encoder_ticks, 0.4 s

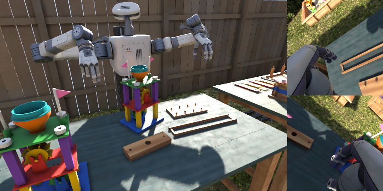R joints 110 77 -87 124 79 -80 47, 480 -319 302, 0 0 -100, 100 0 0, 21, tips 15 29 124, 24 64 126, 6 65 125, -10 40 66, -21 39 59. L joints 121 72 -92 124 83 -84 55, 474 291 339, 1 -3 -100, -100 -5 -1, 90, tips 15 5 124, 24 -99 125, 6 -100 125, -10 -40 66, -22 -39 60. Torso joints 590. Base. Camera 1243 -389 529, -85 34 -40, 39 92 -4
3297,2927,1058,3454,2948,1133,2582,21,15,29,124,24,64,126,6,65,125,-10,40,66,-21,39,59,3420,2872,1000,3454,2993,1091,2669,90,15,5,124,24,-99,125,6,-100,125,-10,-40,66,-22,-39,60,590,0,0,2048

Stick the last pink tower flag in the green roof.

3297,2927,1058,3454,2948,1133,2582,21,15,29,124,24,64,126,6,65,125,-10,40,66,-21,39,59,3370,2924,981,3449,2958,1146,2586,90,15,5,125,23,-99,126,6,-99,125,-10,-40,66,-22,-39,60,590,0,0,2048
